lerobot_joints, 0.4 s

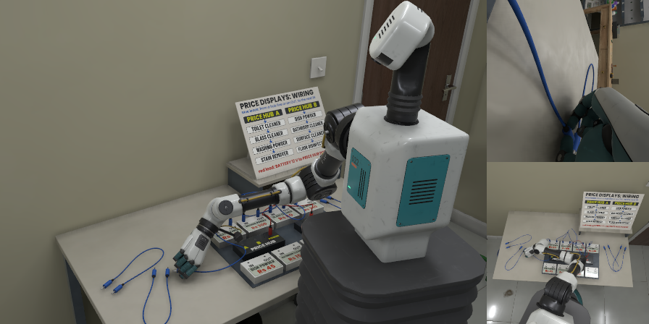R joints -12 39 100 72 -42 -100, 423 -355 1, 63 -16 -76, 25 97 0, 1, tips 18 35 105, 19 58 107, 7 43 71, -10 40 64, -21 40 57. Torso joints 430. Base. Camera 528 787 899, -23 -88 -42, -97 24 2
{"j1.pos": -12.5, "j2.pos": 38.6, "j3.pos": 100.1, "j4.pos": 72.0, "j5.pos": -42.0, "j6.pos": -100.2, "grip.pos": 1, "thumb_x.pos": 17.6, "thumb_y.pos": 34.6, "thumb_z.pos": 105.3, "index_x.pos": 18.6, "index_y.pos": 58.2, "index_z.pos": 106.7, "middle_x.pos": 6.6, "middle_y.pos": 43.4, "middle_z.pos": 71.4, "ring_x.pos": -9.8, "ring_y.pos": 40.4, "ring_z.pos": 63.6, "little_x.pos": -21.4, "little_y.pos": 39.5, "little_z.pos": 56.8, "t1.pos": 430.2, "forward.pos": 0.0, "left.pos": 0.0, "turn_left.pos": 0.0}

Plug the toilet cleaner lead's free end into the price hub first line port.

{"j1.pos": -14.6, "j2.pos": 42.8, "j3.pos": 105.3, "j4.pos": 70.8, "j5.pos": -41.2, "j6.pos": -93.8, "grip.pos": 0, "thumb_x.pos": 18.2, "thumb_y.pos": 39.0, "thumb_z.pos": 103.8, "index_x.pos": 19.3, "index_y.pos": 52.2, "index_z.pos": 105.4, "middle_x.pos": 6.6, "middle_y.pos": 43.4, "middle_z.pos": 66.4, "ring_x.pos": -9.8, "ring_y.pos": 40.3, "ring_z.pos": 58.8, "little_x.pos": -20.5, "little_y.pos": 40.1, "little_z.pos": 54.1, "t1.pos": 430.2, "forward.pos": 0.0, "left.pos": 0.0, "turn_left.pos": 0.0}
